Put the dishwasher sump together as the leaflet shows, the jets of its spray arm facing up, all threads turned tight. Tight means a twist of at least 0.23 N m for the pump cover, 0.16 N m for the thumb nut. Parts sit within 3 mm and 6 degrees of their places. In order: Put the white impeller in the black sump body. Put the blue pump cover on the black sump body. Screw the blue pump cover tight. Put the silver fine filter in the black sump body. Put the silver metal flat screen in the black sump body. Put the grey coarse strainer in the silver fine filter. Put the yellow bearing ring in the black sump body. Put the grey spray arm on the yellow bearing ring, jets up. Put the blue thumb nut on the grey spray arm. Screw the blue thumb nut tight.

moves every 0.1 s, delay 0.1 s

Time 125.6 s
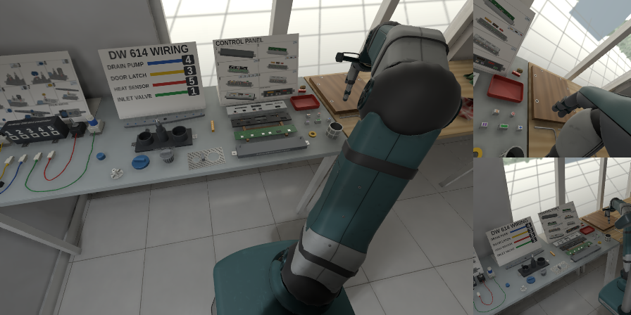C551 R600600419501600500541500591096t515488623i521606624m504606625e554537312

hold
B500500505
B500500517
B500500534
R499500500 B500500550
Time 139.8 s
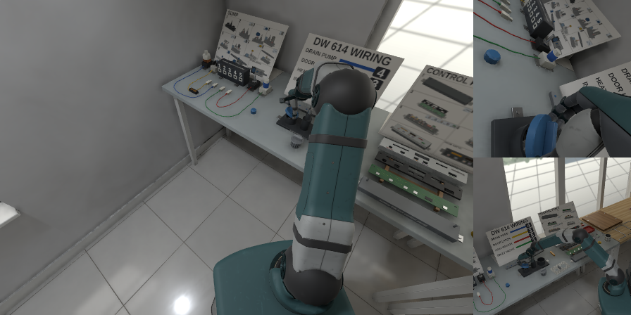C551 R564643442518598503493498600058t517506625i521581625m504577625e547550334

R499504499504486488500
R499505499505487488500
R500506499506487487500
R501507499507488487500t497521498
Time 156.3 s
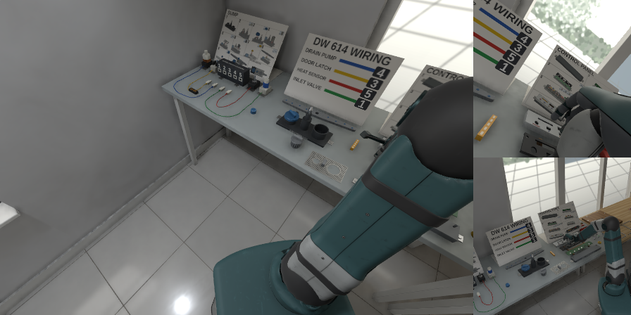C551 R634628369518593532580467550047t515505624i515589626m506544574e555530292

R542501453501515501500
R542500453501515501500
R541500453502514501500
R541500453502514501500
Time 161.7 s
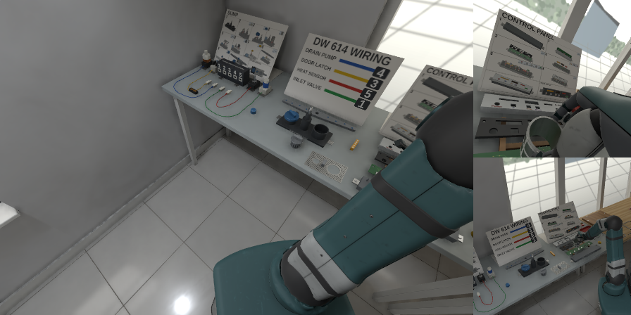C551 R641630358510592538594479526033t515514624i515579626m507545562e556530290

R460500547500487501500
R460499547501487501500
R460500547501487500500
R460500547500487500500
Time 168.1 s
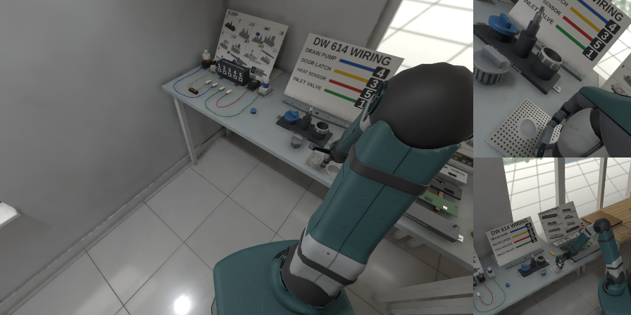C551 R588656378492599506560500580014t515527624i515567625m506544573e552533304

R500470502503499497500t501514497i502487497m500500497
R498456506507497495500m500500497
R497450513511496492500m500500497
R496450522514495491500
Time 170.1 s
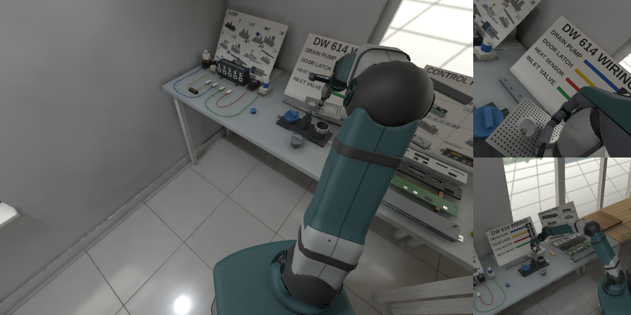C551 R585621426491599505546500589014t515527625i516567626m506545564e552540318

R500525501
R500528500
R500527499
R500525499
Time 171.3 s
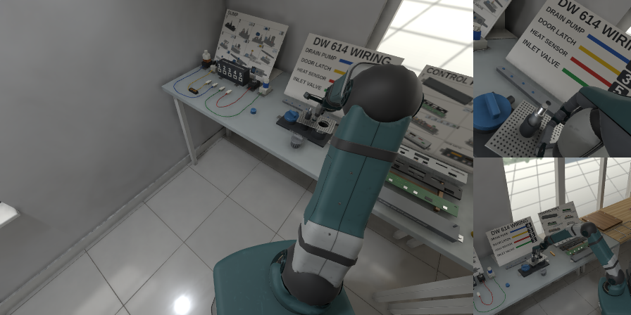C551 R585640425482597514560500580014t515527624i516567626m506545563e554542322

R500501498504507504500
Rt502510498i501490497
Rt501503499i500496499
R500500500499500500500t500499500i500501500
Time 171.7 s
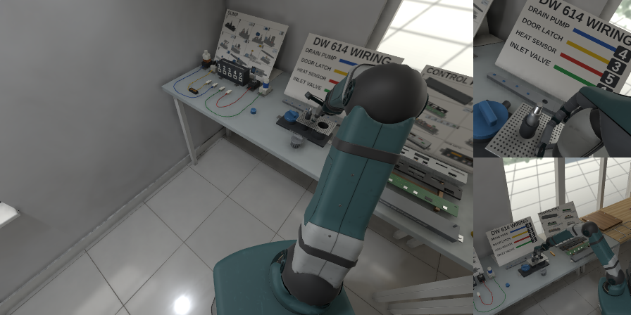C551 R585640425478596520566499575014t515527624i516567625m506545563e554542321

Rt500497500i500503500
Rt500495500i500505500
Rt500493500i500507500m500499505
Rt500495500i500505500m500498507
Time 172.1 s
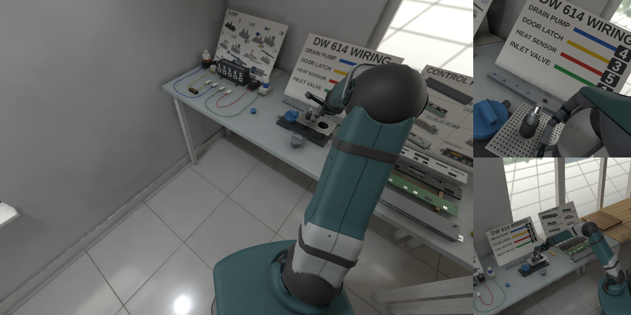C551 R584640425478596519566500575022t515522624i515572625m506544564e554542321

Ri500502500m500498508
Rm500500506
Rm500501504
Rm500501503
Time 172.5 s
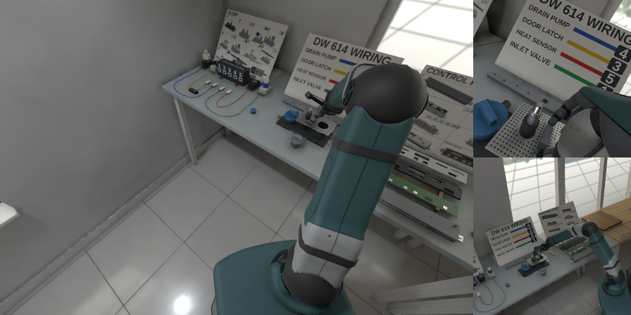C551 R584640425478596519566500575025t515519624i515575625m506543572e554542321

hold
hold
R498482498502500499500t500505500i499495500
R495465495504499498500
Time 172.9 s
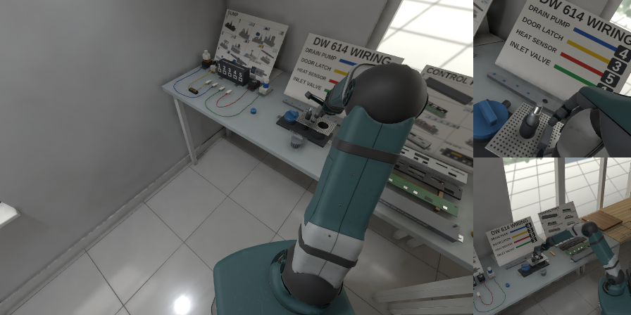C551 R584638424478596520566499575024t515520624i515574625m506543574e553541320

R486458485507496496500t500501500i500499500
R476467474509495494500t501504499i501495499m500500499
R468485467508495495500t500501500i500498500m499500500
R465504464504496499500t500503499i500495499
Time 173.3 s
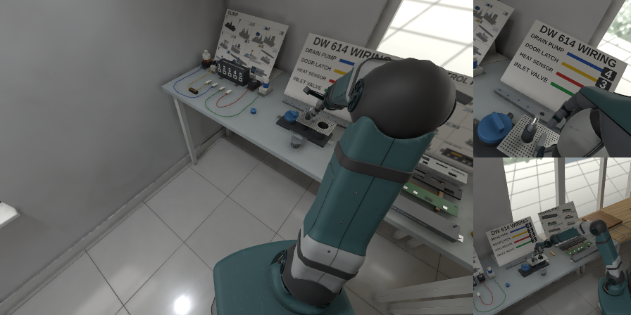C551 R576624416483594530561486578017t515524624i515569625m506543574e547533305

R468524469498499504500t501507499i501492498m500500497
R475535476493502508500t500500501i500501500m500500501
R484538486492503508500
R492533493494503506500
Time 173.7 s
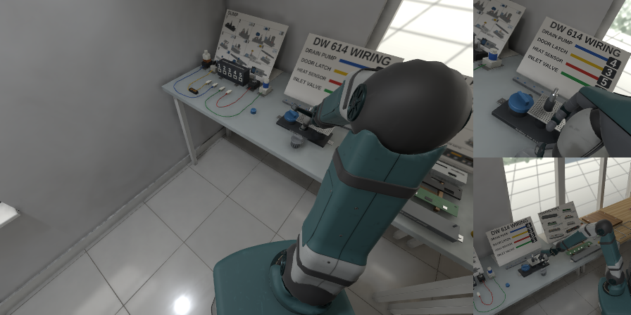C551 R566636405476594525563495578015t515526624i516568625m506543574e545532303

R496520497497502504500
R498508499
R500501500
hold
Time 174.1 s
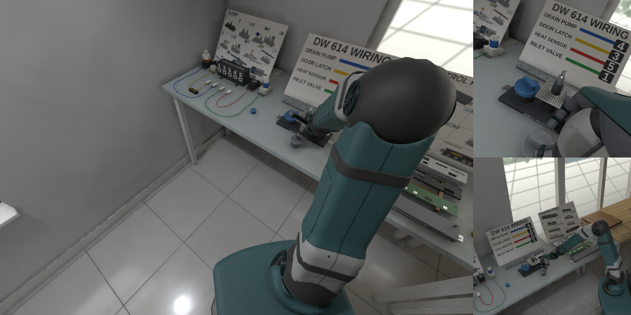C551 R565642404474594523564499576017t515524625i515569625m506543575e545533306

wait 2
R500506500499500500500t500506499i500496500
R500513500
R500515500t500506500i500496500
R499512500i500496500
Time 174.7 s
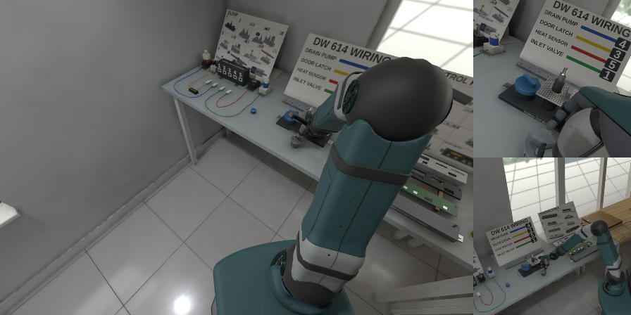C551 R565645404473594522564500577011t515529624i516566625m506543575e546534309

Rt500503500i500496500
R500502500t500504500i500496500
Rt500504500i500495500
Rt500504500i500495500
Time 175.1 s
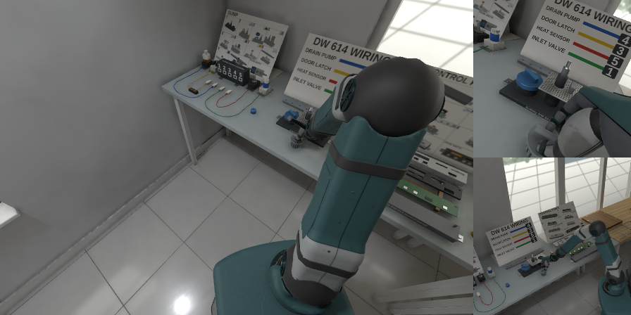C551 R564647404473594522564500577005t516533624i516562625m506543575e547535310

Rt499505500i500495500
Rt499505500i500501500
R500499500t500503499i501496499m500500499
R500488500501499499500t501509496i502489496m500500497
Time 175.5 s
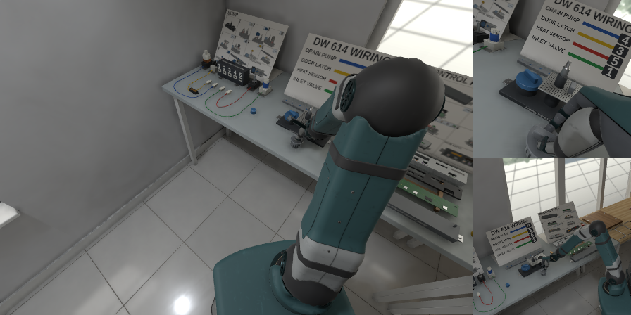C551 R565647404473594522564500577001t515536625i516561626m506543575e547535310

R501474500502499498500t501513495i503483494
R505460500506498496500t501510496i502488496m500500497
R511453502509498493500t501506498i501494498m500500497
R520455506509499492500i500494498m500500497
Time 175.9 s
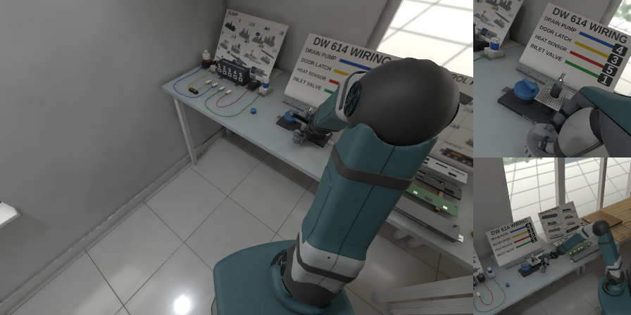C551 R566635404477594527563493578000t516536624i517558625m506543571e544531300

R529461511507502494500m500500497
R537473518501506499500t501508498i501492498m500500497
R542483522496509504500t501510497i502491497m500500497
R542498523493510507500t501512496i502489496m500500497
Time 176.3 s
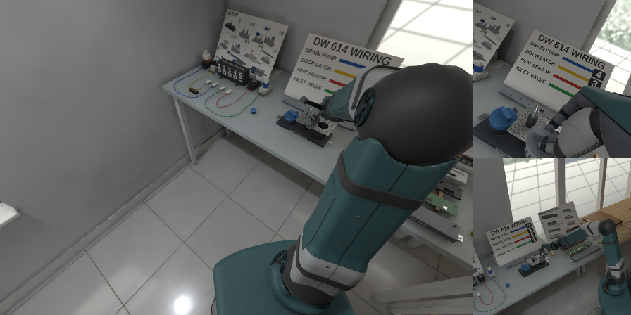C551 R579621410483593533566486574000t516536624i516558625m506544568e546531301

R538510520492510507500t501513495i501488495m500500497
R528518513494507506500t502515495i502487495m500500497
R516520507497505504500i503486495m500501498
R507513502t501510497i501490497m500501498
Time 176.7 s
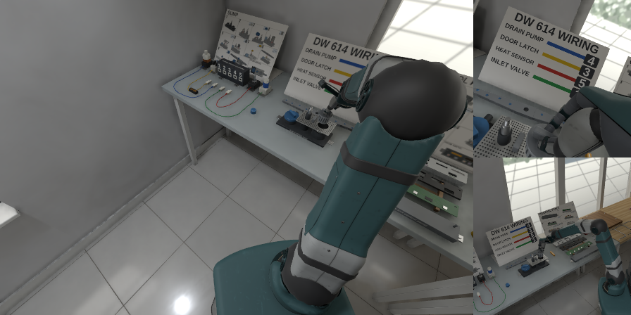C551 R591625417478594526575499567000t516536624i516558625m506544564e553536311

Rt501506498i500494498
hold
Rm500500501
R500501500
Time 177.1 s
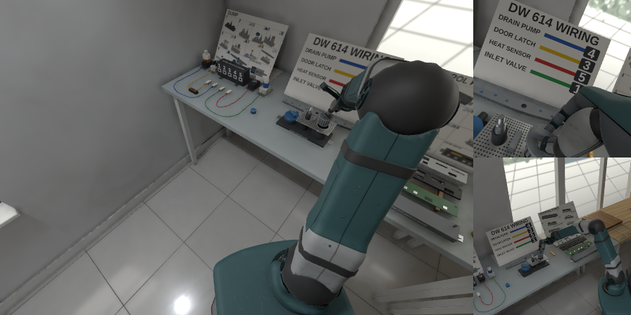C551 R592628417477594526576500566001t516536624i516558625m506545563e553536312

R501507500
R502514501
R502519501
R501520501
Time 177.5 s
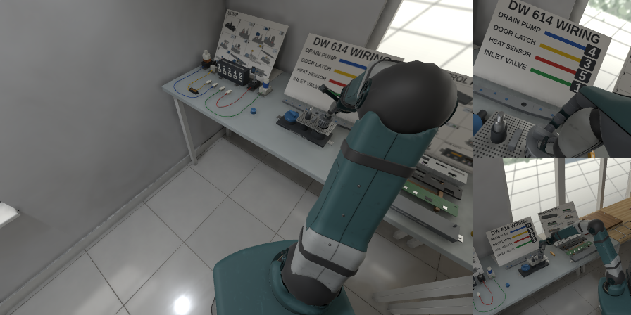C551 R593631418477594526576500565001t516536624i516558625m506545563e554538314

R500519500
R500515500499499499500
R499508501496495497500
R499502502494490494500
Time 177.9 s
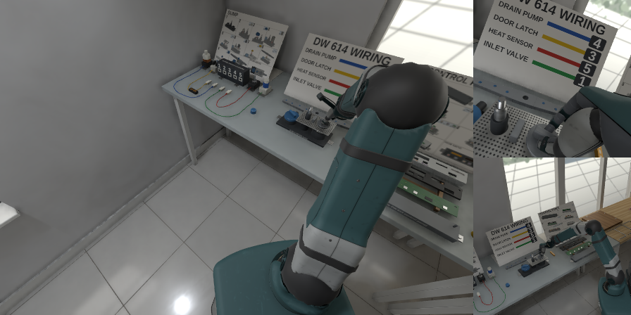C551 R593639418478594525575500566001t516536624i516558625m506545564e556540317

R499499502493487492500
R499499501493486492500
R499499502493486492500
R498500502494487492500
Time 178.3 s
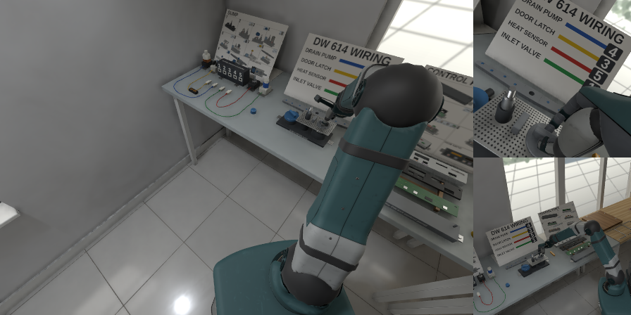C551 R593639418485598512562500579001t516536624i516558625m506545564e556541319

R499500501496491495500
hold
hold
hold
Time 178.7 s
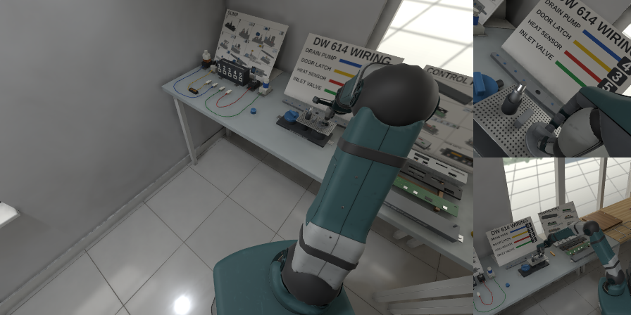C551 R593639418490599506553500585001t516536624i516558625m506545564e556541319

Rt500505499i500496499
Rt499494502i499509502m500500502
Rt499476503i499522503m500501503
Rt498461501i498539500m500500505
Rt500463498i499539496m500499508
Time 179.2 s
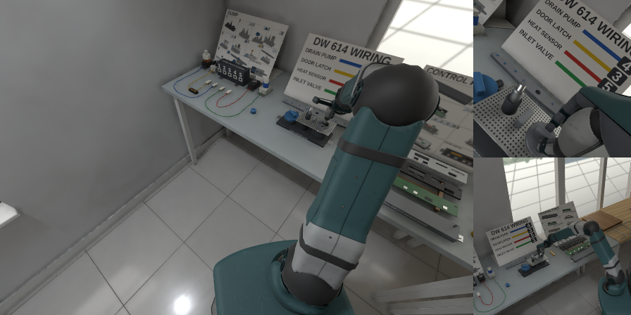C551 R593639418490599506553500585033t515515627i514580628m506545567e556541319

Rt501476497i501525496
Rt501486497m500499505
hold
hold
